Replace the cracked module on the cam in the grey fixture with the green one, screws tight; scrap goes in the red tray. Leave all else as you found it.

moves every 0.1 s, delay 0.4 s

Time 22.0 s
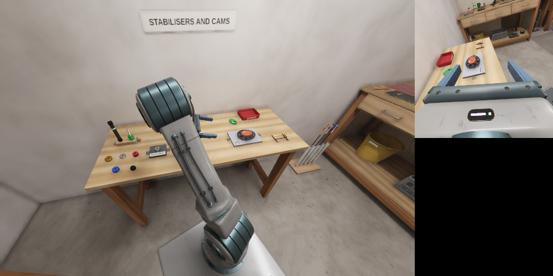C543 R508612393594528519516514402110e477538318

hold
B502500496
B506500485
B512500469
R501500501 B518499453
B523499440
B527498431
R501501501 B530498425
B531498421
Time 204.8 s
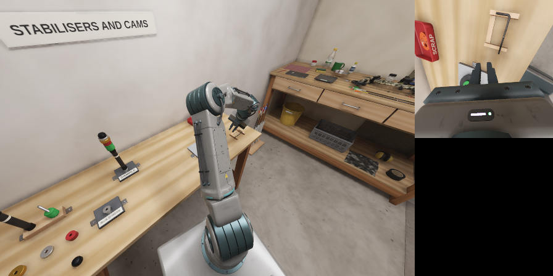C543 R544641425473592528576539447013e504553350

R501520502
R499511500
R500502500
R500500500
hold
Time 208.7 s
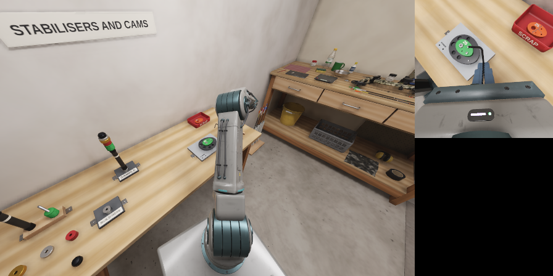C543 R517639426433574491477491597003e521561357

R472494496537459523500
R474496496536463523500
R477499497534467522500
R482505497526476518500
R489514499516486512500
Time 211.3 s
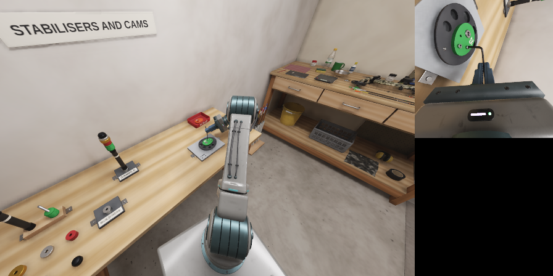C543 R497645423414550490451413494003e530565358

R506501501500514499500e498486490
R509501500500517499500e498483487
R508501500500517500500
R507501500500517500500
R506501499501516500500
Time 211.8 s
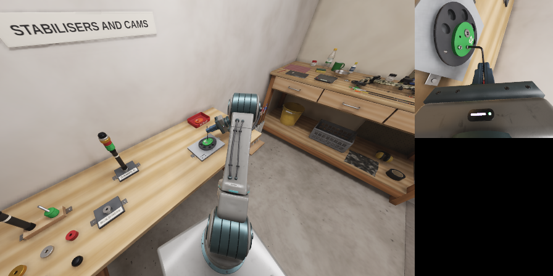C543 R498645423413550499450413499003e530561356

R504501499500510499500
R502501500500504499500
hold
hold
R502501501501507500500
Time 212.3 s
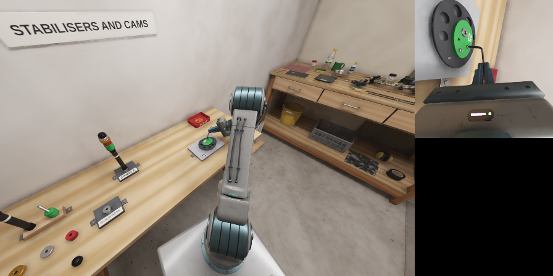C543 R502645423417550527453413515003e530552348

R504500500501514499500
R506500498501517499500
R506501497500517500500
R506501497500517500500
R506500497500516500500
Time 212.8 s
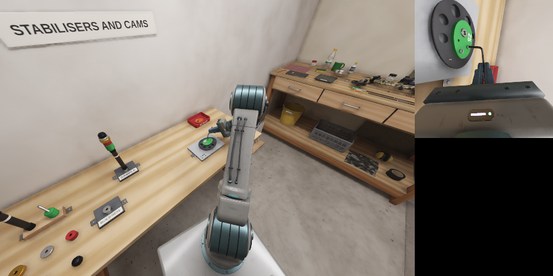C543 R503645423420550533454413519003e530550346

R504499498500510500500
R502500499499504500500
hold
hold
R498500501499495499500
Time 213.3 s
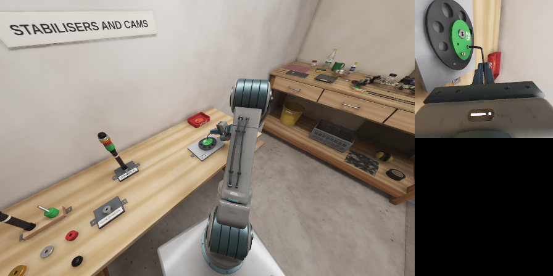C543 R506645422432550553460413530003e528544340

R497501501498490496500
R498502501494492491500
R500502499489498485500
R501502498485502479500
R502502498482504474500
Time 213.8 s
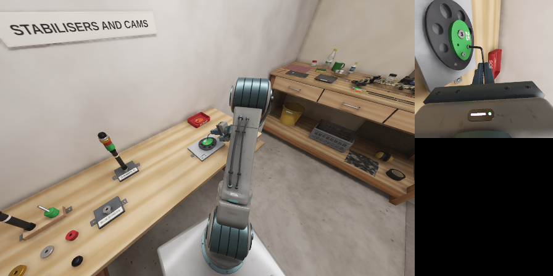C543 R506645422433551554459414531003e528544340

R503502497479506472500
R503502497477507471500e446502499
R503502497476509472500
R504501496477510474500
R505501495480514479500
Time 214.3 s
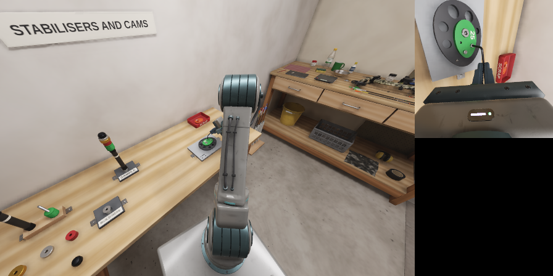C543 R506645422449577538437436544003e518540336

R505501493484518485500
R507501489490526492500
R508501485495533497500
R507502482498537500500
R504502482499537500500
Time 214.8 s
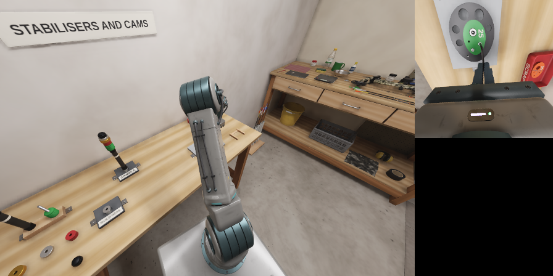C543 R508645421494599510429489569003e493545339

R501502481498537500500e485500493
R499502481498537500500e484501493
R496502481498537501500e484502493
R494502481498537501500
R491502481498537501500
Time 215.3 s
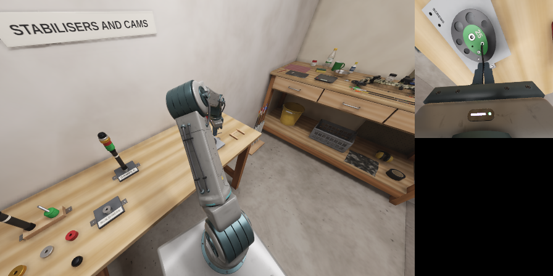C543 R511644415503600502474499596003e486547337

R488502482497538501500
R485502483497537501500
R482502485497537501500
R480502487498537502500
R478502490498537502500
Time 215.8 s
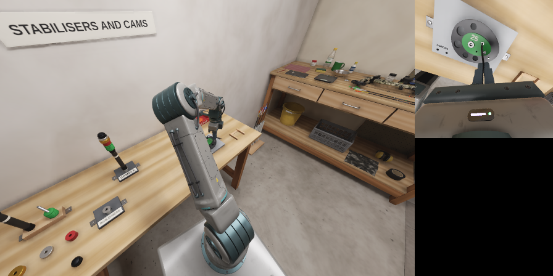C543 R510644407504600501542498591003e476547332

R476502492498537502500
R475502495498537502500e479512497
R474502499499537503500e480513498
R473502502499537503500e482514499
R474502504500533503500e486512499
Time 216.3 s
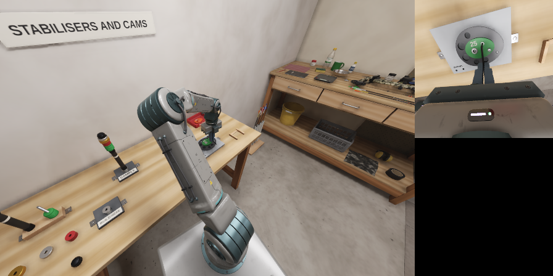C543 R505644402504600499584497554003e469550330

R477502506501527503500e489510500
R481502506501517504500
hold
hold
hold
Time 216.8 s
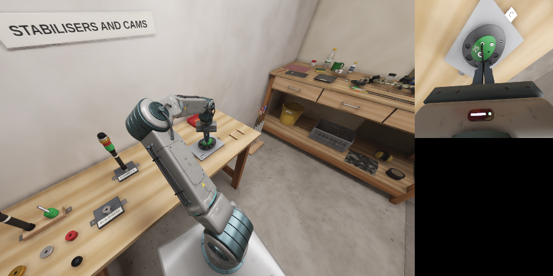C543 R497644401504600496599496490003e458557329

R495502503502494504500
R502502502502489504500
R505502502501489503500
R506502502501492502500
R504501502501495501500
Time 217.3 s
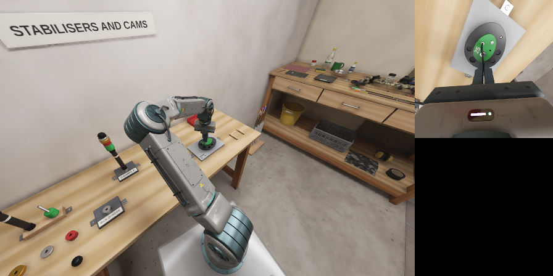C543 R496644402503600496598497481003e458558329

R503501502501497501500
R502500502501498501500
R501499502
R501497502
R500496502
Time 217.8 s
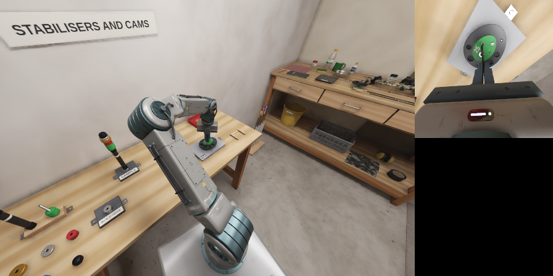C543 R499644401501600496600499494003e462556330

R499497501
hold
R498501499
hold
hold
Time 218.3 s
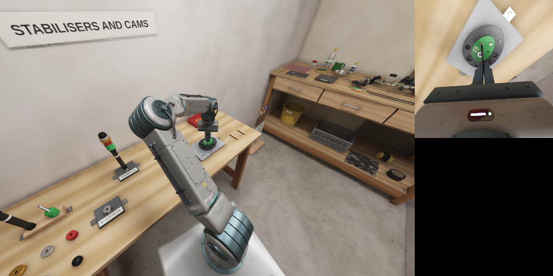C543 R500643402500600497600499495003e463555329

hold
R505494501500489500500
R510489502500476500500
R517490504501461501500
R520497505501450501500
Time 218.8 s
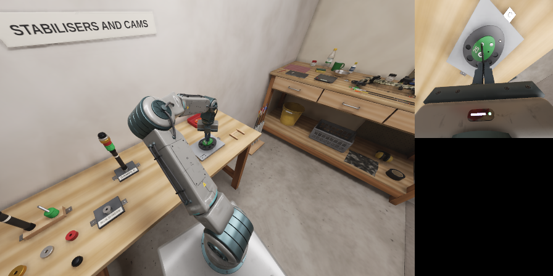C543 R500643402500600497600500495003e462555329

R521500509501444501500
R519500513501442500500
R516500516502442500500e524495511
R512500518502442501500
R508500520501442501500
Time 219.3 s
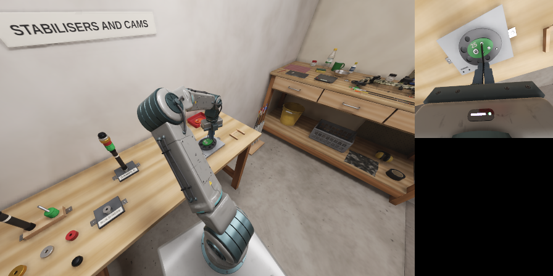C543 R507640404501600497580500560003e473548331

R504500521501442500500
R499500521501442500500
R495500520501442501500
R492500517501442501500
R488500515501442501500
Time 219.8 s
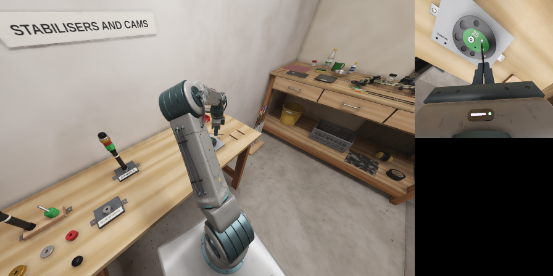C543 R513640412503600500501500600003e483546335

R484499511501441500500
R483499508501441500500
R482500504501442501500
R481499500501442501500e507497499
R481500496501442501500
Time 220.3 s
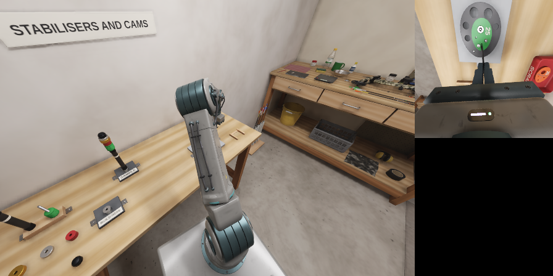C543 R508640422501600502411500545003e493547340

R482500491501442500500
R485500487501442500500
R487499485500443500500
R488500484500448500500
R490501484500454501500
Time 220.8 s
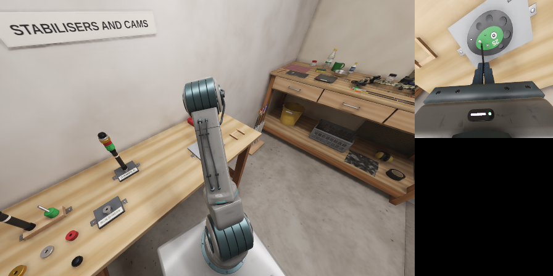C543 R499641422498600502410500456003e497545340

R492502486500463501500
R494501490500473500500
R496501495500485500500
hold
hold
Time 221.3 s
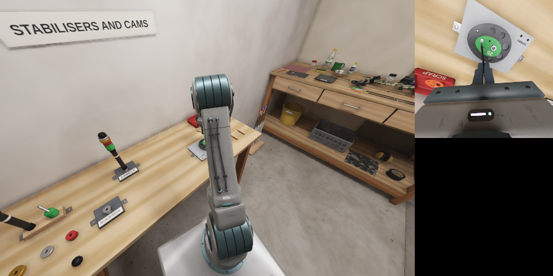C543 R493641414497600500479500402003e502541336

hold
R504503499498500500500
R508505499496499501500
R508506499
R504505500
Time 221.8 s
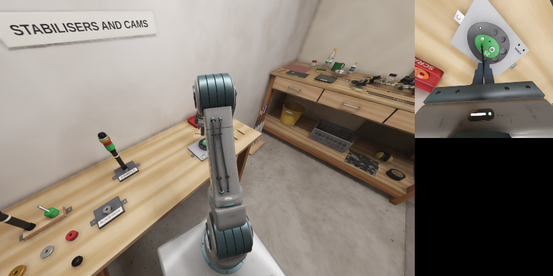C543 R492641412497600500498500400003e504540335

R500503500
R499503500
R500502500500501500500
R500502501500503500500
R500502503500508500500
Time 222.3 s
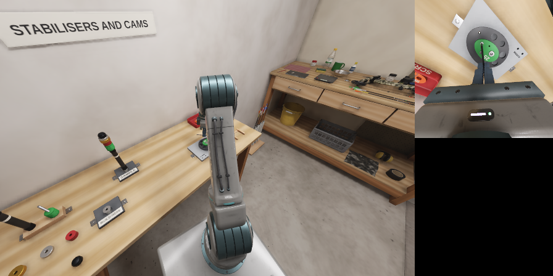C543 R494643412496600496499496400003e505541337

R500503505500512500500
R501503506500515501500
R502502507500517501500
R503502506499518501500
R502502505499517500500
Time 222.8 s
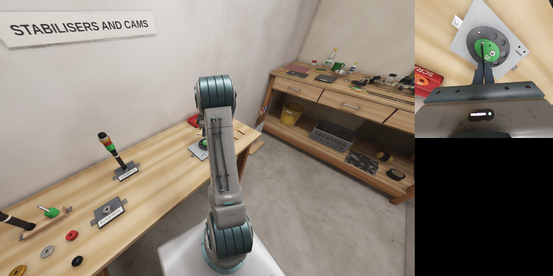C543 R494644413497600497492496400003e504542338

R501502503500511500500
hold
hold
R501501503501507500500
R502501505501514499500
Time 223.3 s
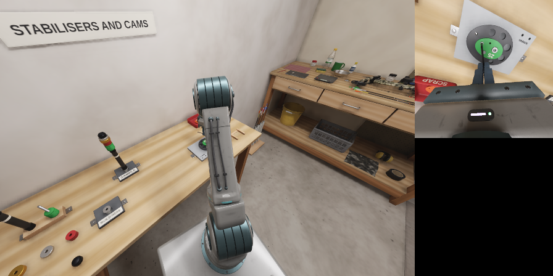C543 R495644416495600497464496407003e503543339

R503502507501518500500
R504501507501518500500
R504501506501518500500
R504501505500516500500
R503501503500510500500
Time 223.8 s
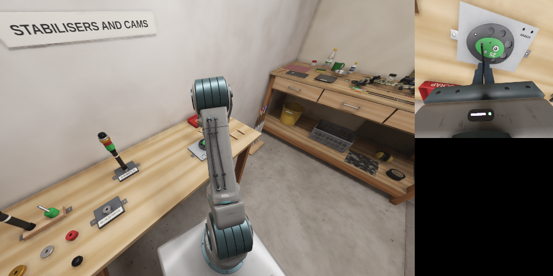C543 R496644417496600499449498414003e502544340

hold
R500501500500501500500
hold
hold
R503501502501507499500
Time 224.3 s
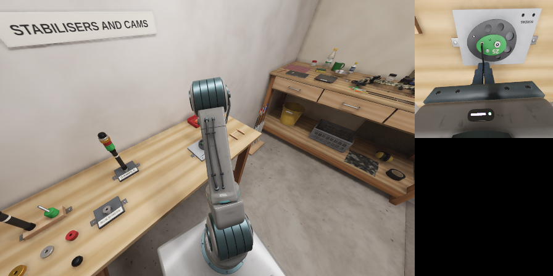C543 R497644419496600501432498427003e501545340

R505500503502514499500
R505500504501517499500
R505499503500517499500
R505500504500517499500e492503502
R506500504500516500500
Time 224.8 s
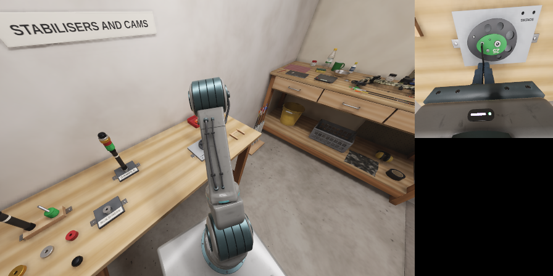C543 R498645420497600502425499434003e500545340

R504500503500511500500
hold
hold
hold
R497501497501490500500
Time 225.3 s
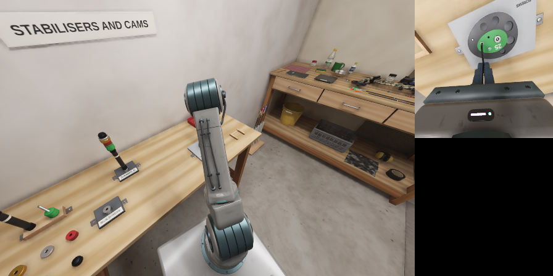C543 R500645422498600503411500454003e498546341

R494501495501480500500
R495501495500483500500
R500500498499497500500
R510500503499521500500
R519500506499541500500
